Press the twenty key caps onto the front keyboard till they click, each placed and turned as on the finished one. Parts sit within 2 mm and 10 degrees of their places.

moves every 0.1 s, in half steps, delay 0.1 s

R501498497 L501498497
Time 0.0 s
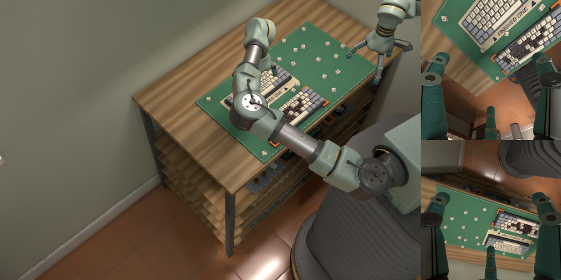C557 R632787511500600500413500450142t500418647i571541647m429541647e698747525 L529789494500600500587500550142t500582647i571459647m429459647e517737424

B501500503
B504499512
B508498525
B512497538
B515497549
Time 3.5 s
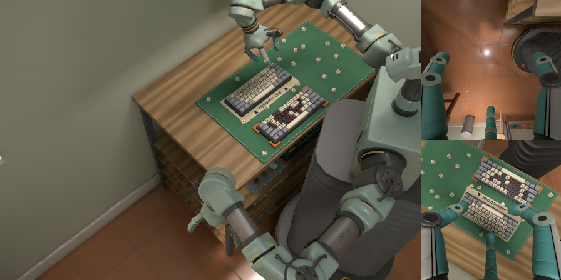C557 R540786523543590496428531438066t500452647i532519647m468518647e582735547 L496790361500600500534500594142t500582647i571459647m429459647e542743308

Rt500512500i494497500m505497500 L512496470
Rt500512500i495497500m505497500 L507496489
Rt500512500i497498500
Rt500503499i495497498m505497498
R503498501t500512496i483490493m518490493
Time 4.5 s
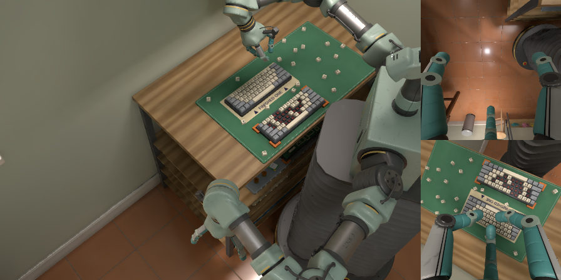C557 R539786524545589495427534441031t500474646i519511645m481511645e581733546 L497789357500600500534500594142t500582647i571459647m429459647e544744306

L504494502
hold
hold
hold
R505498501t500505500i496498500m504498500
R511500503498496501500
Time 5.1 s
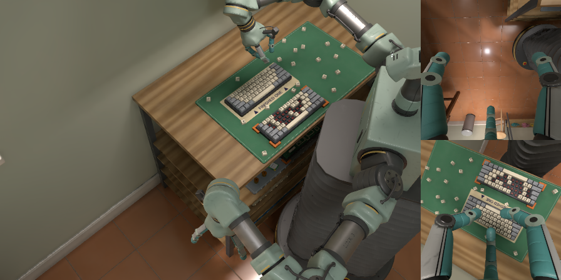C557 R539786524545589495427534441036t500474647i523513646m478513646e581733546 L497789357500600500534500594142t500582647i571459647m429459647e544743306

R527502510493482508500t500502500i499499500m501499500
R546508519487466517500t500507497i491495496m509494496
R575528533478444526500t500501500i499499500m501499500
R599554542475426533500t500506498i493496497m507496497
R613582547475412537500t500510496i488493494m512493494
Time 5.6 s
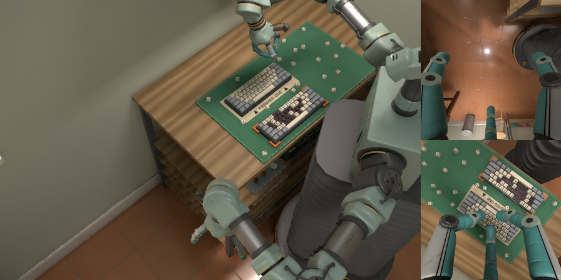C557 R550791529534594498444518419022t500480646i517510645m484509645e595738557 L497789357500600500534500594142t500582647i571459647m429459647e544743306

R619604549479408540500t500498501i503501502m497502502
R616622548484406540500
R612632546487410538500
R596634537493424532500
R574630528498442524500i501501500
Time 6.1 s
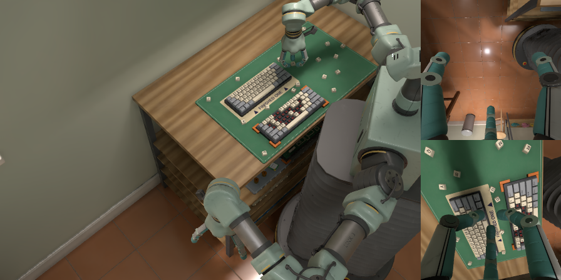C557 R573818540507600500506499400026t500479646i519510647m481511647e633755570 L497789357500600500534500594142t500582647i571459647m429459647e544743306

R546620515499464514500
R523606508500482507500
R508582502
R503556501
R502528499
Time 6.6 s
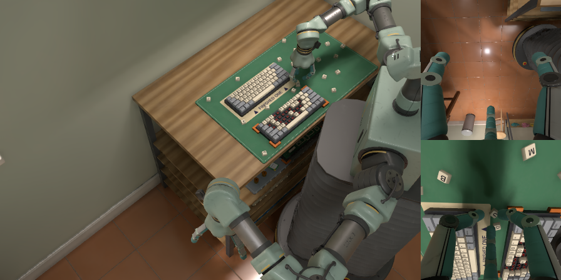C557 R578840542500600500523500403027t500478646i519511646m481511647e641763570 L497789357500600500534500594142t500582647i571459647m429459647e544743306

R502510499
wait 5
R503496501
hold
hold
R502496499
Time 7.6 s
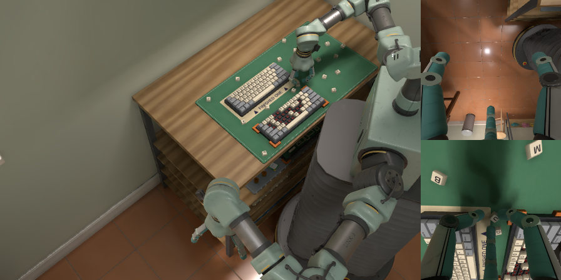C557 R579841542500600500522500403027t500479646i519511646m481511647e640763570 L497789357500600500534500594142t500582647i571459647m429459647e544743306

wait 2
R502506499
R501514497
R501520497
R499518498
hold
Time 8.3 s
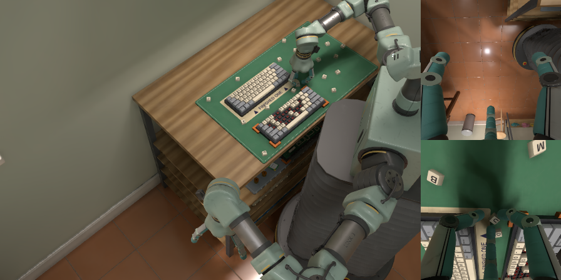C557 R578844542500600500522500403027t500478646i519511646m481511647e639764570 L497789357500600500534500594142t500582647i571459647m429459647e544743306

R502504499
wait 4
R503498501
Rm500500499
hold
hold
Rt500504500i497498500m503498500
R502498499t500505500i496498500
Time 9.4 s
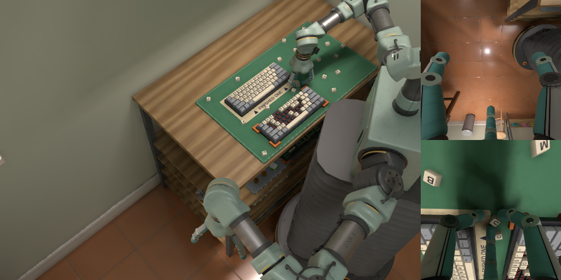C557 R578845542500600500522500403027t500479647i519511646m481511646e640765570 L497789357500600500534500594142t500582647i571459647m429459647e544743306

Rt500505500i496498500m503498501
Rt500505500i496498500m504498500
Rt500505500i496498500m504498500
Rt500505500i496498500m505498500
Rt500505500i500500499m501500500
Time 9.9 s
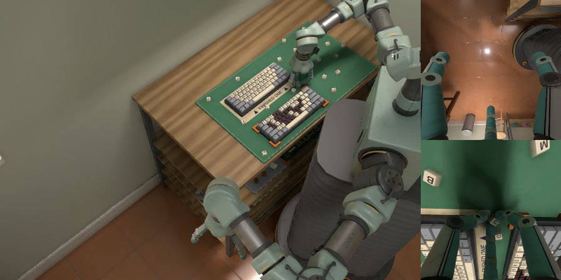C557 R578845542500600500522500403015t500487647i514508647m485508647e639765570 L497789357500600500534500594142t500582647i571459647m429459647e544743306

Rt500505500i500500499m500500499
Rt500505500
Rt500505500
Rt500501499i497499499m504498499
Rt500503497i493496497m508496497
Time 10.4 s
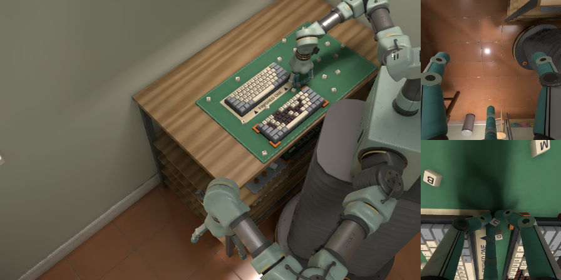C557 R578845542500600500522500403011t500494647i515508646m485508646e640765570 L497789357500600500534500594142t500582647i571459647m429459647e544743306

Rt500503497
Rt500504498i492497497m508496497
R502494499m507497497
R502474499t500503499
R501452497500494500500
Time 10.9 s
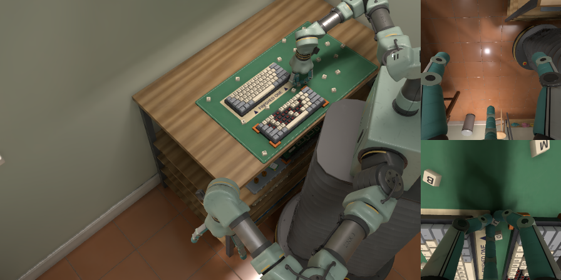C557 R578844542500600500522500403007t500494645i514506646m487507646e640764570 L497789357500600500534500594142t500582647i571459647m429459647e544743306

R500434493500482500500
R499432487500464500500
R495450480500442500500e485478502 L502498499
R493474472500422500500e476484502
R493492467500410500500e466486501
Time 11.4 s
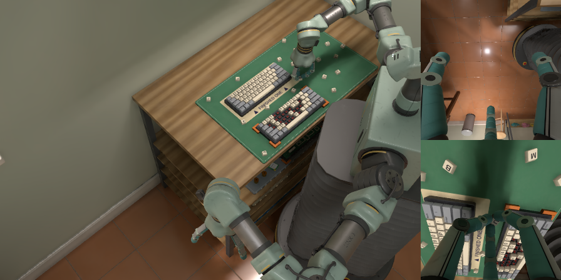C557 R578833539500600500545500411007t500494646i514506646m487507646e639760570 L497789357500600500534500594142t500582647i571459647m429459647e544743306

R492498466500406500500
R492498466500404500500
R493498465500404500500
R493498465500404500500
R492498466498404501500
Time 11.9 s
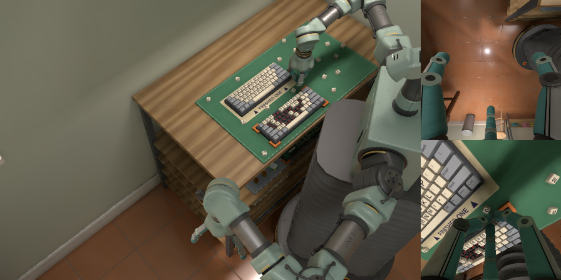C557 R576832532500600500593500462007t500494646i514506646m487507646e632758570 L497789357500600500534500594142t500582647i571459647m429459647e544744306

R491498464498404501500
R491498464498402501500
R493498465500404500500e457486493
R493498465500404500500e454482492
R492498466500404500500
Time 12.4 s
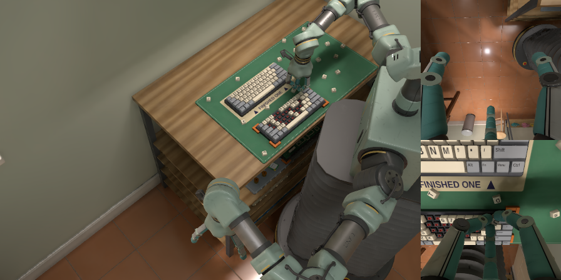C557 R573832524500600500594500534007t500494646i514506646m487507646e624756569 L497789357500600500534500594142t500582647i571459647m429459647e544744306

R492496466500404500500
R492498466500402500500
R493498465500402500500m508498497
R493498465500404500500
R493498465498404501500
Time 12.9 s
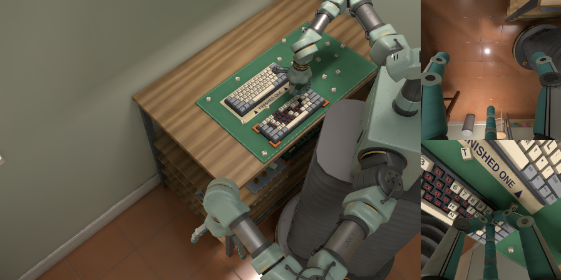C557 R571832516500600501547500588007t500494646i514506646m487507646e614753567 L497789357500600500534500594142t500582647i571459647m429459647e544744306

R492498466498404501500e453478483
R493498467500404500500t500502499
R492498466500404500500
R492500466500404500500
R493504467500408500500
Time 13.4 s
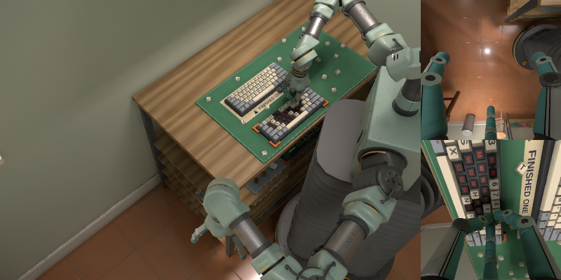C557 R569832509500600500477500597007t500494646i514506646m487507646e604748563 L497789357500600500534500594142t500582647i571459647m429459647e544744306

R495510471500418500500i492499497
R497516479500438500500i492499496m507497496
R498516485500458500500
R500512493500476500500
Ri492498497
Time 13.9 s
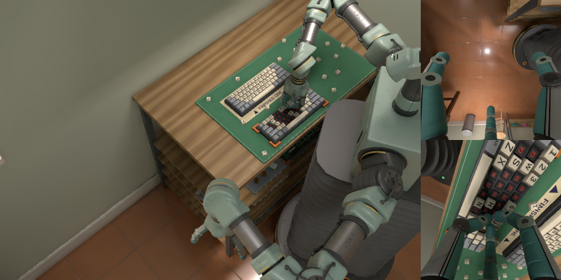C557 R568835503500600501432499574007t500494646i513507646m486507646e597747560 L497789357500600500534500594142t500582647i571459647m429459647e544744306

hold
hold
R502502499
R502504499m508498497
R500506500
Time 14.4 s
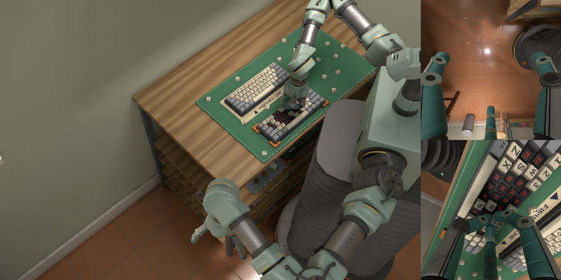C557 R568836503500600501430499572007t500494646i513507646m486506646e596748560 L497789357500600500534500594142t500582647i571459647m429459647e544744306

R501506502
hold
hold
hold
Rt500501499i494498497m506498497
Ri498499499m502499499
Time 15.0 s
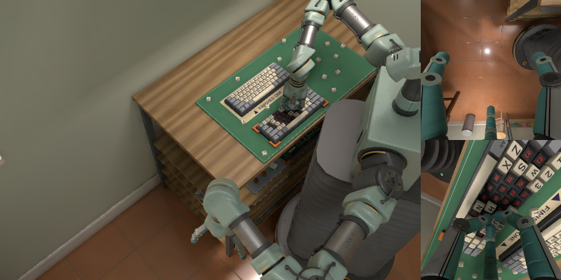C557 R567837503500600501430499572008t500494646i513507646m486507646e596749560 L497789357500600500534500594142t500582647i571459647m429459647e544744306

Rt500499500i501500500m499500500
Rt500498500i502501500m498501500
Rt500496500i503502500m497502500
Rt500496500i503503500m496503500
Rt500488501i505504500m495504500
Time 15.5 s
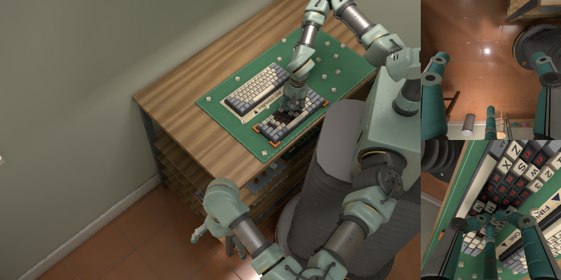C557 R567837503500600501430499572015t500490646i517508646m483508646e596749560 L497789357500600500534500594142t500582647i571459647m429459647e544744306

Ri503502500m498502500
Ri500501500m500501500
Rt500497500
Rt500498500
Rt500499500
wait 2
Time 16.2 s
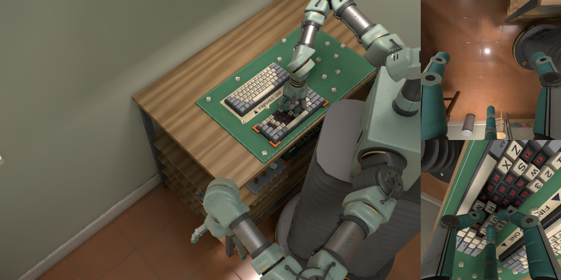C557 R567837503500600501430499572025t500479646i518511646m482510646e596749560 L497789357500600500534500594142t500582647i571459647m429459647e544744306

R497494506498500501500t500504500i496498500m504498500
R493488511
R493488511t500504500i496498500
Rt500504500i496497500m504498500
Rt500504500i496497500m504498500
Rt500504500i496497500m504498500
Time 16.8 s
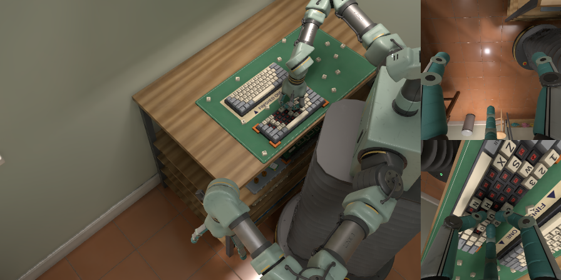C557 R566836505499600500430500572014t500485646i513508646m486508646e598748560 L497789357500600500534500594142t500582647i571459647m429459647e544744306

R502502499t500504500i496498500m504498500
R503504501t500504500i496498500m504498500
R503512501t500504500i496498500m504497500
R503518501t500504500i496497500m504497500
R503524501t500504500i496497500m504497500
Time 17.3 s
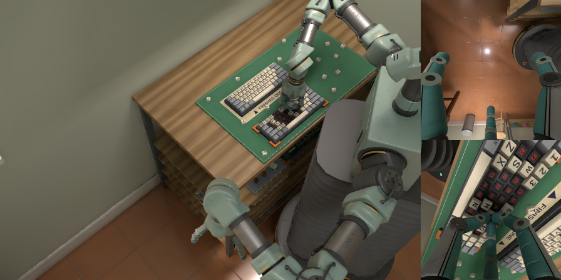C557 R566837505499600500430500572001t500491646i507504646m492505646e597749560 L497789357500600500534500594142t500582647i571459647m429459647e544744306

R504532500t500505500i497498500m504498500
R504534500499500498500t500502499i498499499m503500499
Rt500510495i489494494m512495494
Rt500520487i476486482m525487482
Rt500529479i466480469m534481470
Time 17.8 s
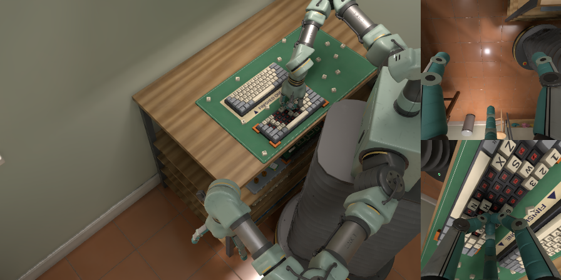C557 R566838504499600500430499572000t500493647i505503645m493503645e597749560 L498789356500600500534500594142t500582647i571459647m429459647e544743307

Rt500529478i467480468m534481469
R505526504t500528479i468481469m532482470
R505510504t500518487i478487481m523488481
R504492507t500496497i500499496m501501496
R506474515499504498500t500482501i517509502m484510502
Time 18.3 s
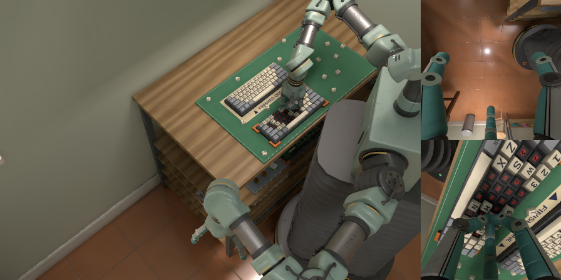C557 R566838505500600500430500572000t500492645i505502644m494502644e597749560 L497789357500600500534500594142t500582647i571459647m429459647e544744307

R509458527500508500500t500481502i518511503m483512503
R515460554500516500500t500485502e561470522
R521476583500522500500i508505501e592494534
R525492610500530500500e615516539
R526498628500534500500e625528536
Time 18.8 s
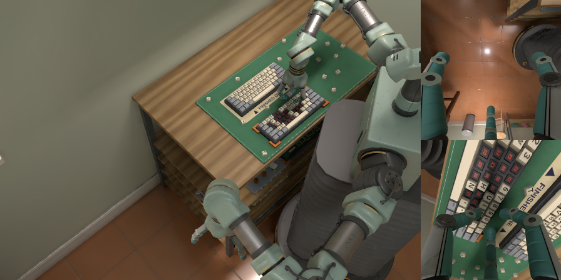C557 R568832518500600499440500580036t500473646i523513646m477513647e613746566 L497789357500600500534500594142t500582647i571459647m429459647e544744306

R528500636500536500500m499500500e625536527
R529498638502536499500
R531500637502536499500
R529502633503536501500
R528518627503534501500
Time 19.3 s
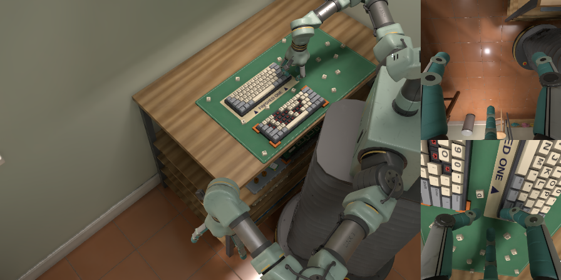C557 R574833548500600499463501593037t500473646i523513646m477513647e638753570 L497789357500600500534500594142t500582647i571459647m429459647e544744306

R524534616500530500500
R519544588500522500500
R513542562502516499500
R506528531
R504512511
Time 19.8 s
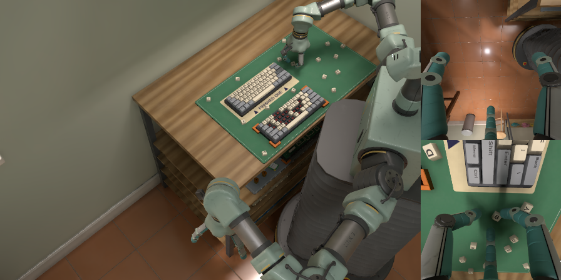C557 R578841566500600500479501598037t500473646i523513646m477513647e643756570 L497789357500600500534500594142t500582647i571459647m429459647e544744306

hold
hold
hold
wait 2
R499496498
hold
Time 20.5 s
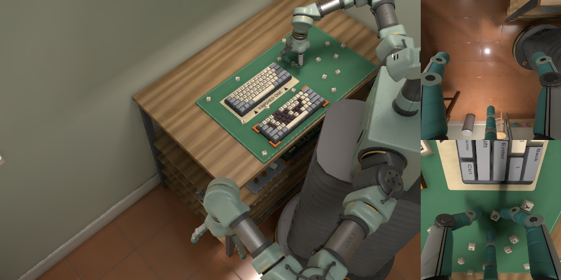C557 R578841566500600500480500598037t500473646i523513646m477513647e643756570 L497789357500600500534500594142t500582647i571459647m429459647e544744306

hold
hold
R502512499t500504500i497498500m504498500
R502524499t500505500i496498500m505497500
R502524499i496498500
